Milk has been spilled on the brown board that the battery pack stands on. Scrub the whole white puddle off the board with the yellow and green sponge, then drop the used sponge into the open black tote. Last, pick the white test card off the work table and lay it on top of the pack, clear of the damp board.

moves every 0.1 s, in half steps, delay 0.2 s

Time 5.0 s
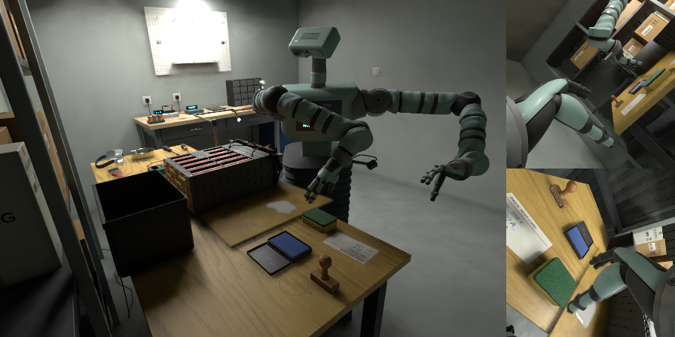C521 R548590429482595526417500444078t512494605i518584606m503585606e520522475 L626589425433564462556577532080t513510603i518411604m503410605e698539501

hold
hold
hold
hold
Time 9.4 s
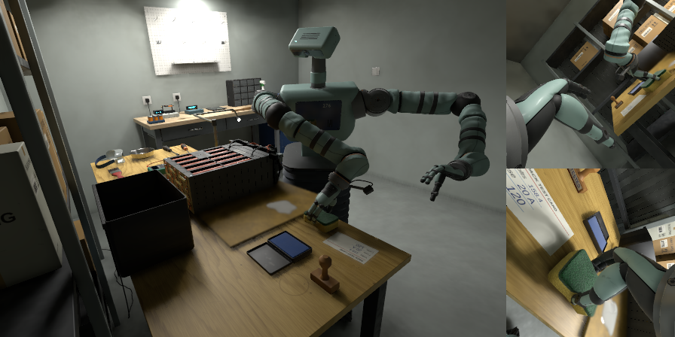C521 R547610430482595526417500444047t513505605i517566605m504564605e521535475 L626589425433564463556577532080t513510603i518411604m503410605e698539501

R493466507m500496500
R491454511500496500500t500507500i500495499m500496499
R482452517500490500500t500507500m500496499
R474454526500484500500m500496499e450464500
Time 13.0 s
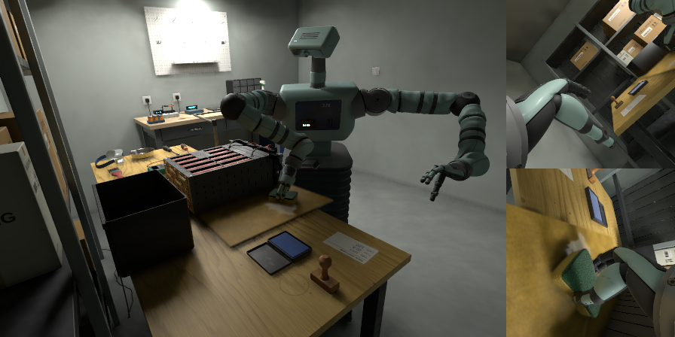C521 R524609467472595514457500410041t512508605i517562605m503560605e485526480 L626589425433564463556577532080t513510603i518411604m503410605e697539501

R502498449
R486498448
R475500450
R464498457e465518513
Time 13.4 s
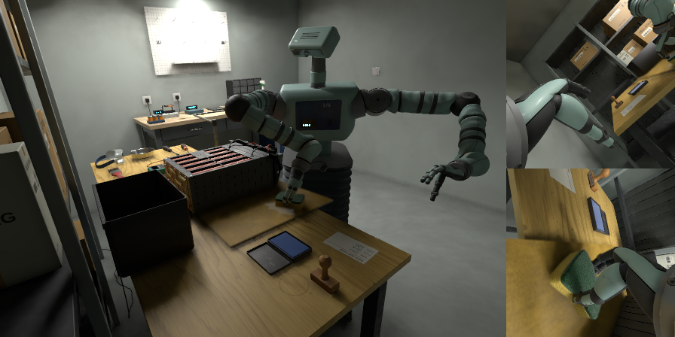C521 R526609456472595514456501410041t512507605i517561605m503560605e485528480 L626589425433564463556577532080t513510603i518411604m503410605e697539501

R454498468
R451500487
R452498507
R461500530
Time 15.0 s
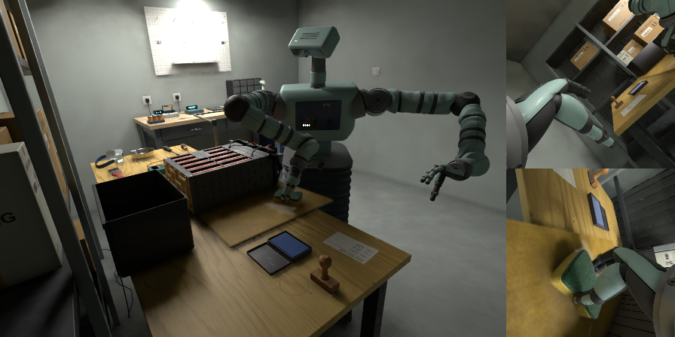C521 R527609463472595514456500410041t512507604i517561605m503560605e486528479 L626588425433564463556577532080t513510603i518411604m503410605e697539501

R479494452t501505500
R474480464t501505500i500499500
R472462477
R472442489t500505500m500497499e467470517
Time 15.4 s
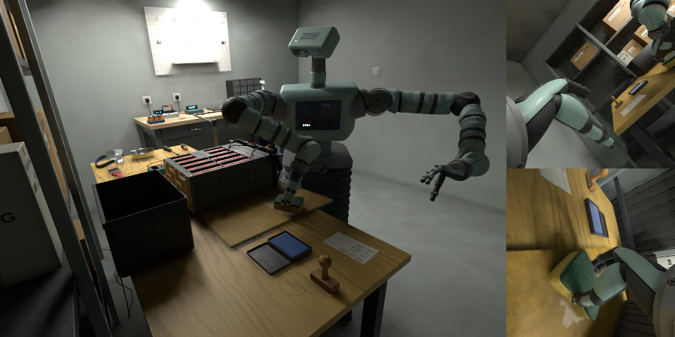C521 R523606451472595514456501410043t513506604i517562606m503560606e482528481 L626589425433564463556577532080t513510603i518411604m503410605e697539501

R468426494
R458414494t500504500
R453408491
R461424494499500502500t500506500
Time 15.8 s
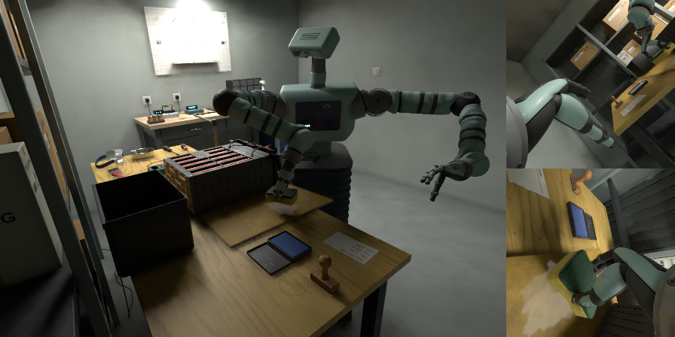C521 R516592449472595514457500410044t513505604i517563606m503560606e473519486 L626588425433564463556577532080t513510603i518411604m503410605e698539501

R473446497t500508500i500497499
R485472497
Ri500496499m500496499
R499496502t500510500i500495499
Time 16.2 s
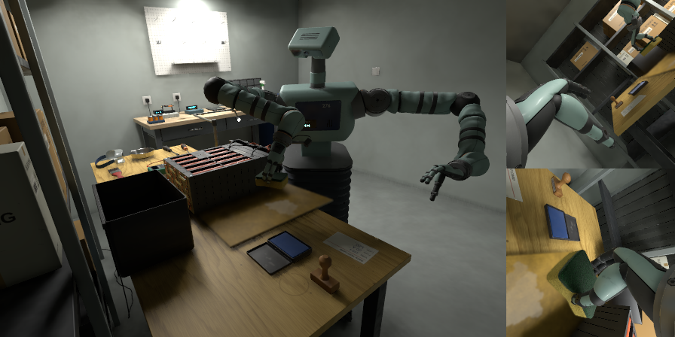C521 R510580448472595513457500410043t513505604i517562605m503560606e468512492 L626588425433564463556577532080t513510603i518411604m503410605e698539501

hold
R496496502t500510500
R487496501t500507500i500497500
R475494498499500497500t500506500
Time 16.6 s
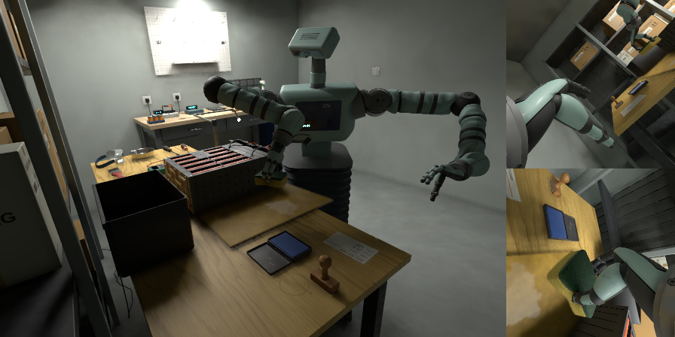C521 R510580448472595513457500410040t513507605i517561605m503560606e468511492 L626589425433564463556577532080t513510603i518411604m503410605e698539501

R457488493498500496500t500504500i500498500m500497499
R438484488497500493500
R417480484497500493500t500504500i501498500
R401476480496498492500t500504500
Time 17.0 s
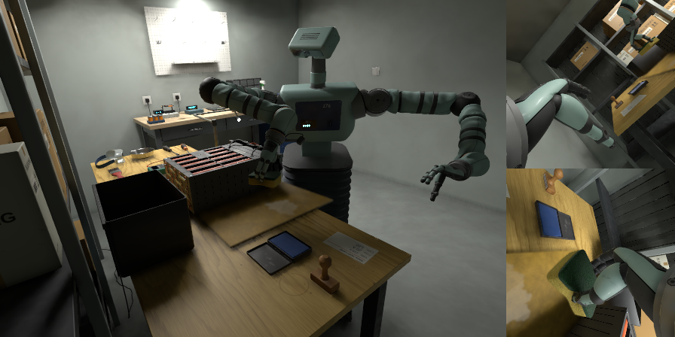C521 R501578446475596512457500410042t513506605i517562605m503560606e460512498 L626589425433564463556577532080t513510603i518411604m503410605e698539501

R390474478494498491500t500505500
R387472476494500491500t500508500i500496499
R385472475497500491500t500510500i500495499m500496499
R385472475497498491500
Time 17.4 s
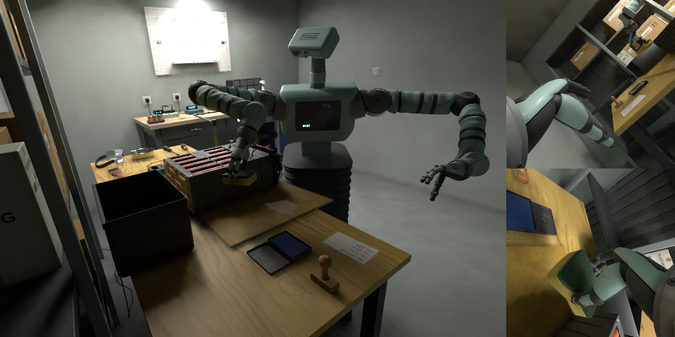C521 R478573440481598509457500410043t513505605i518562606m503560606e448515514 L626588425433564463556577532080t513510603i518411604m503410605e698539501

R384472476494498491500
R386472478494500491500t500508499
R386472478494500491500t499506499i500497499m500497499
R387472476494498491500t499504500i500498500
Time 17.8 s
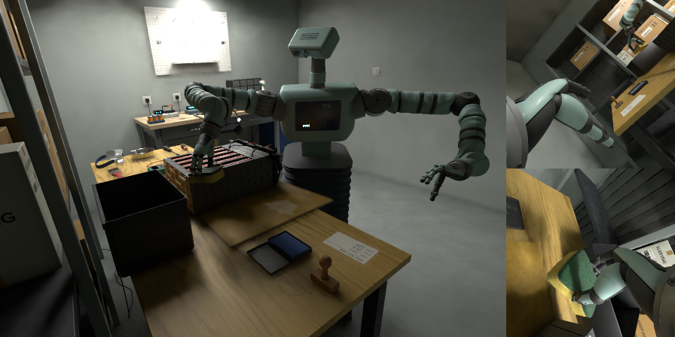C521 R452567435489599506458501409040t514508605i518561605m503559605e442516524 L626588425433564463556577532080t513510603i518411604m503410605e698539501

R387474476496498492500
R391478476496500492500
R403492480494500494500t500505500i500498500
R421508482496500495500t500507500i500497500
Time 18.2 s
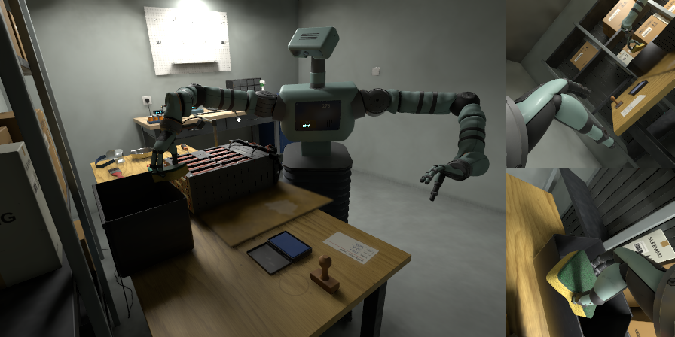C521 R425562428497600502458501409043t513505605i518562606m503560605e442518524 L626588425433564463556577532080t513510603i518411604m503410605e698539501

R439530487498500496500t500509500i500496499m500496499
R456550490
R473566494498500499500e508532474
R485572497t500507500
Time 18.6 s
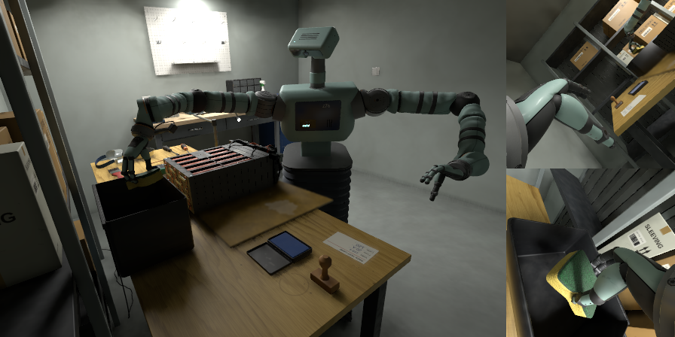C521 R413569426500600501458501409041t513506605i518561605m503559605e444524517 L626588425433564463556577532080t513510603i518411604m503410605e698539501

R491566499
R494554501t500506500i500498500m500497500
R497536501
R499520502t500505500
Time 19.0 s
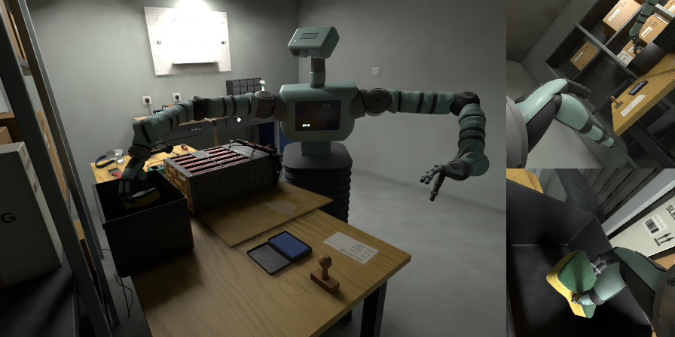C521 R409585425500600500458500409042t513506605i518562605m503560606e444531515 L626588425433564463556577532080t513510603i518411604m503410605e698539501

R502508501t500502500i500503500m500503500
Rt500496500i500512500m500514500
Rt500492500i500518500m501519499
Rt500493499i500515499m501517498
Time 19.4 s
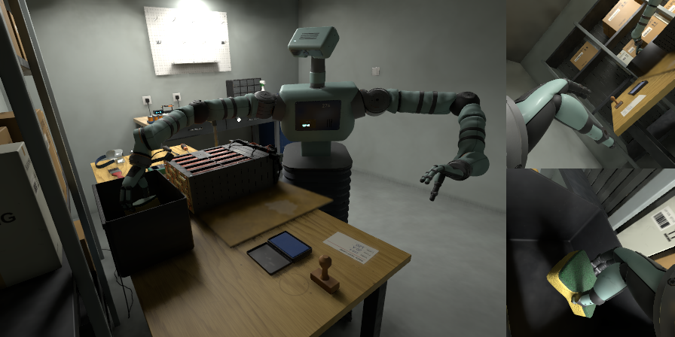C521 R409587424500600500458500409055t513503605i518571606m503569607e445533514 L626588425433564463556577532080t513510603i518411604m503410605e698539501

Rt500495500m500511499
Ri500503500m500504500
Rt500499500
Ri500499500m500499500
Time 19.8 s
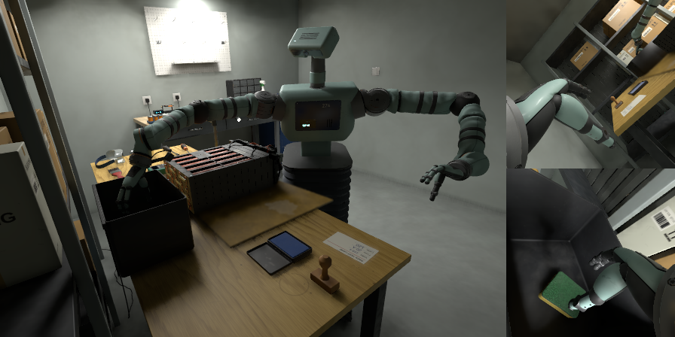C521 R409587424500600500458500409074t513496605i518583605m503583605e445533514 L626588425433564463556577532080t513510603i518411604m503410605e697539501

hold
hold
hold
hold
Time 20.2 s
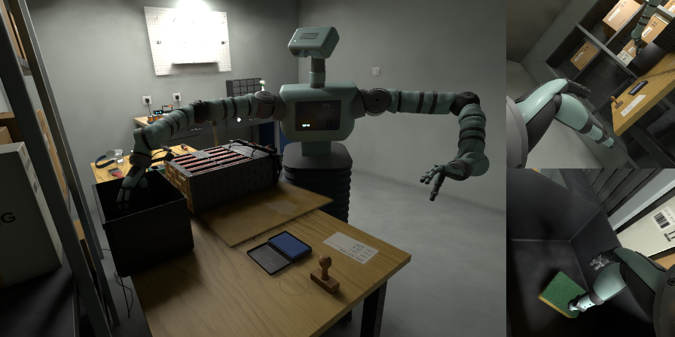C521 R409587425500600500458500409072t513497604i518581605m503582605e445533514 L626588425433564463556577532080t513510603i518411604m503410605e697539501

hold
R503496502
R505496503
hold
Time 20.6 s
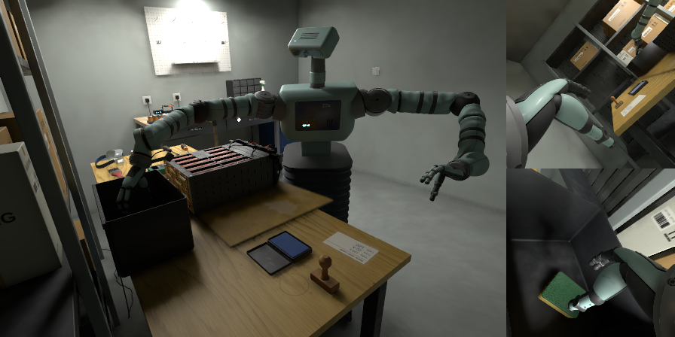C521 R410587424500600500458500409072t513497604i518582605m503582605e445532514 L626588425433564463556577532080t513510603i518411604m503410605e697539501

hold
hold
R501488503 L489498502
R501478503 L476502501500498500500
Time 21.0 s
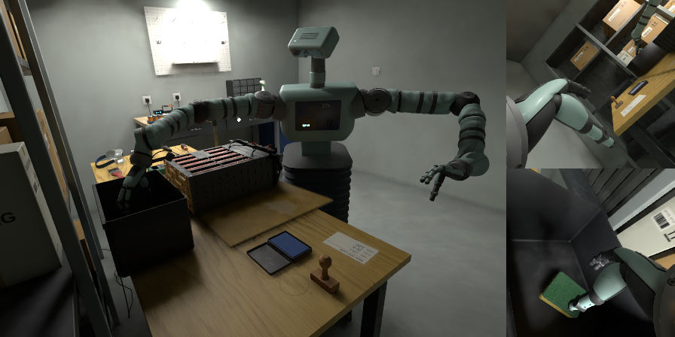C521 R410587425500600500458500409072t513497604i518582605m503582605e445532514 L625589425433564463556577532080t513510603i518411604m503410605e697539501

R502462501 L455504499500496500500
R503446502 L436508499500494500500
R501428506499500502500 L416516497500494500500
R500410507496500502500t500498500i500503500m500502500 L402522496500494500500
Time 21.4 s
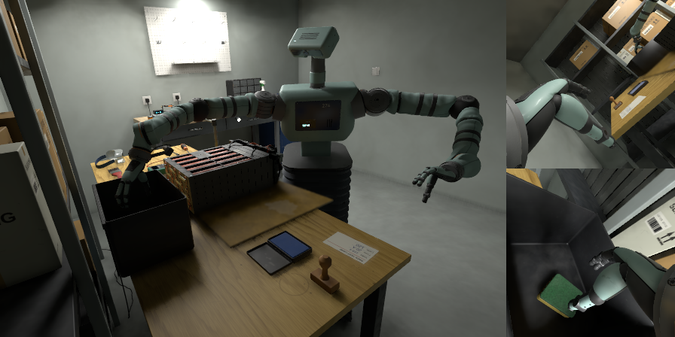C521 R410579425500600500458500409072t513497604i518582605m503582605e444529515 L616590424434564461555577533080t513510603i518411604m503410605e696545499

R504400512493502503500t500493499i500507499m500508500 L405534492498492499500
R503396521489504505500i500507499e490452529 L412546488
R504390531486506507500 L424556484500496500500
R505388537482506510500 L434562476500496500500
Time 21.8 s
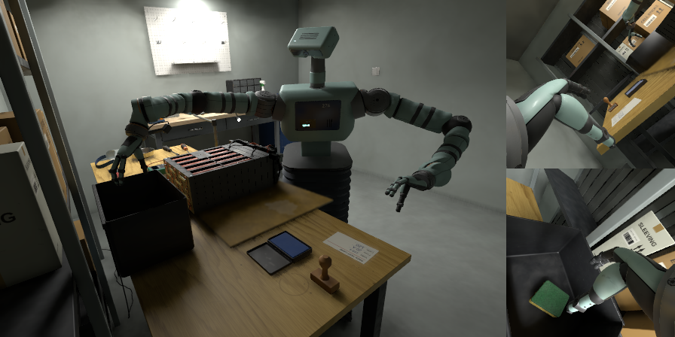C521 R410559427497600495457494410080t513491604i518588604m503588605e443520521 L595598422436564458554577535080t513510603i518411604m503410605e688565494

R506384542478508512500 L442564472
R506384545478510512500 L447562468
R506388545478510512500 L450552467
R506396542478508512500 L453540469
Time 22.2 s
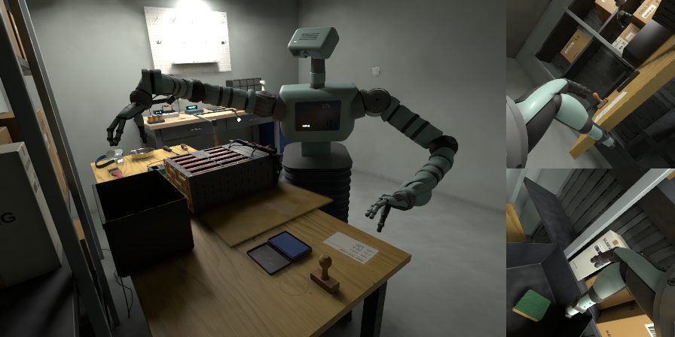C521 R411531436486597478452474416080t513490603i518590604m503590605e440512535 L580614415436564457553577536080t513510603i518411604m503410605e674579488

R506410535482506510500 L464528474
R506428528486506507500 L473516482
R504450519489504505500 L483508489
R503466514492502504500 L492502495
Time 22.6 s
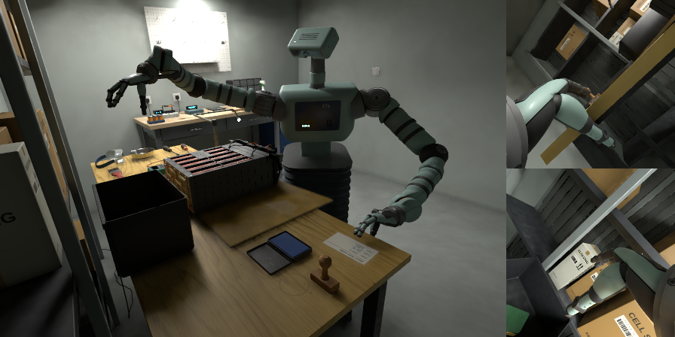C521 R411513442478592467450460423080t513490603i518590604m503590605e440508544 L572620409437564457553577536080t513510603i518411604m503410605e663583482

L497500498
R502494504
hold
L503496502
